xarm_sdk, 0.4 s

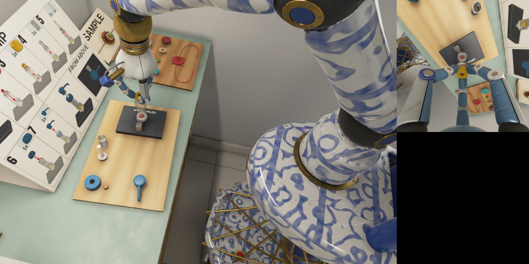R 549 10 133, 0 0 -100, 72 -70 0, 18, tips 0 -18 146, 14 8 145, -14 8 145. Base. Camera 310 412 653, 10 -56 -82, -93 -33 12
arm.set_servo_cartesian([549.1, 10.4, 133.3, 179.9, -0.2, 45.8])
arm.set_gripper_position(108)
arm.move_thumb(0.0, -18.3, 145.6)
arm.move_index(14.4, 7.7, 145.4)
arm.move_middle(-14.4, 7.9, 145.4)
base.move(0.0, 0.0, 0.0)

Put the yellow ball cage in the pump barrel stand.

arm.set_servo_cartesian([549.2, 10.7, 133.0, 179.9, -0.3, 45.8])
arm.set_gripper_position(123)
arm.move_thumb(0.0, -20.2, 146.0)
arm.move_index(15.7, 8.8, 145.5)
arm.move_middle(-15.7, 9.0, 145.5)
